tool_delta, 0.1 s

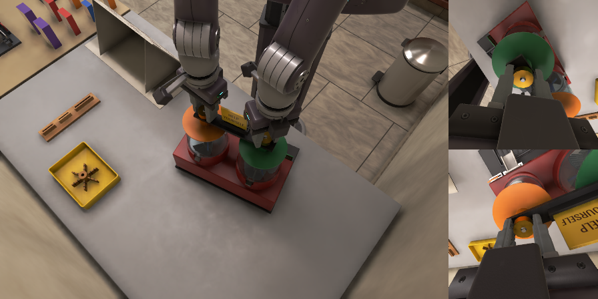R -44 587 382, 0 100 1, 75 1 -66, 30. L 89 587 313, 0 100 -1, -95 -1 -31, 30. Base. Camera 1667, 0 90 43, 100 0 0

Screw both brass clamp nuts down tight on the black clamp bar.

R500500500500500500486 L500500501500500500491 B500500500
